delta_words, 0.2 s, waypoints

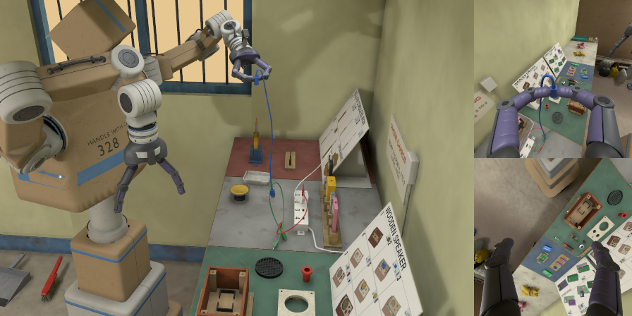R -197 602 929, 0 100 0, 87 0 49, 126, tips 0 -74 146, 0 74 147. L 54 487 1364, 31 34 -89, -94 0 -33, 7, tips 0 13 130, 0 -11 130. Base. Camera 1854, 0 48 88, 100 1 0

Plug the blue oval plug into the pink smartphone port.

R right 0i500500500 L left 2 up 2 near 10 tipaway 1 cw 1 close 7t500494497i500511493 B500500500
